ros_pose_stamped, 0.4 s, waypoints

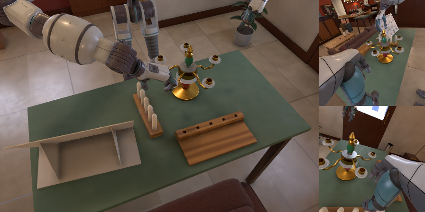R 633 -83 220, -19 7 -98, 26 96 2, 63, tips 22 10 154, 34 94 155, 9 94 155. L 387 448 262, -22 -26 -94, -78 63 0, 40, tips 22 -16 146, 22 -99 147, 8 -54 93. Base. Camera 1267 -291 941, -58 20 -79, 32 95 0
right_pose: {position: {x: 0.6327, y: -0.0834, z: 0.2200}, orientation: {x: -0.132, y: -0.986, z: -0.024, w: 0.099}}
right_gripper: {position: 0.0633}
right_thumb: {thumb_x: 0.0216, thumb_y: 0.0104, thumb_z: 0.1536}
right_index: {index_x: 0.0336, index_y: 0.0945, index_z: 0.1551}
right_middle: {middle_x: 0.0088, middle_y: 0.0939, middle_z: 0.1547}
left_pose: {position: {x: 0.3874, y: 0.4476, z: 0.2617}, orientation: {x: 0.423, y: -0.889, z: 0.074, w: 0.157}}
left_gripper: {position: 0.0401}
left_thumb: {thumb_x: 0.0216, thumb_y: -0.0164, thumb_z: 0.1456}
left_index: {index_x: 0.0218, index_y: -0.0994, index_z: 0.1470}
left_middle: {middle_x: 0.0084, middle_y: -0.0542, middle_z: 0.0927}
base: {forward: 0.0000, left: 0.0000, turn_left: 0.000}

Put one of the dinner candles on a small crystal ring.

right_pose: {position: {x: 0.6522, y: -0.1233, z: 0.1732}, orientation: {x: -0.048, y: -0.999, z: 0.001, w: 0.007}}
right_gripper: {position: 0.0394}
right_thumb: {thumb_x: 0.0216, thumb_y: 0.0256, thumb_z: 0.1536}
right_index: {index_x: 0.0336, index_y: 0.0857, index_z: 0.1551}
right_middle: {middle_x: 0.0088, middle_y: 0.0861, middle_z: 0.1548}
left_pose: {position: {x: 0.3877, y: 0.4471, z: 0.2620}, orientation: {x: 0.423, y: -0.889, z: 0.074, w: 0.157}}
left_gripper: {position: 0.0403}
left_thumb: {thumb_x: 0.0216, thumb_y: -0.0163, thumb_z: 0.1455}
left_index: {index_x: 0.0222, index_y: -0.0998, index_z: 0.1478}
left_middle: {middle_x: 0.0084, middle_y: -0.0542, middle_z: 0.0928}
